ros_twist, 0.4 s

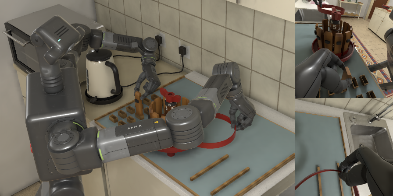R 575 -27 191, -30 8 -95, 93 -21 -31, 0, tips 14 39 124, 23 50 125, 5 52 124, -10 42 56, -22 42 51. L 309 375 122, -61 -33 -72, -48 88 1, 14, tips 16 -26 124, 15 -64 125, 7 -45 63, -10 -43 56, -22 -42 51. Base. Camera 70 -1318 1186, 13 83 -53, 98 -20 -7

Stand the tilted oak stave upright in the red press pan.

right_twist: {linear: {x: 0.045, y: -0.095, z: -0.163}, angular: {x: 0.00, y: -0.01, z: 0.00}}
right_gripper: {position: 0.000}
right_thumb: {thumb_x: 0.000, thumb_y: 0.000, thumb_z: 0.000}
right_index: {index_x: 0.000, index_y: 0.000, index_z: 0.000}
right_middle: {middle_x: 0.000, middle_y: 0.000, middle_z: 0.000}
right_ring: {ring_x: 0.000, ring_y: 0.000, ring_z: 0.000}
right_little: {little_x: 0.000, little_y: 0.000, little_z: 0.000}
left_twist: {linear: {x: 0.000, y: 0.000, z: 0.000}, angular: {x: 0.00, y: 0.00, z: 0.00}}
left_gripper: {position: 0.000}
left_thumb: {thumb_x: 0.000, thumb_y: 0.000, thumb_z: 0.000}
left_index: {index_x: 0.000, index_y: 0.000, index_z: 0.000}
left_middle: {middle_x: 0.000, middle_y: 0.000, middle_z: 0.000}
left_ring: {ring_x: 0.000, ring_y: 0.000, ring_z: 0.000}
left_little: {little_x: 0.000, little_y: 0.000, little_z: 0.000}
cmd_vel: {linear: {x: 0.000, y: 0.000}, angular: {z: 0.000}}
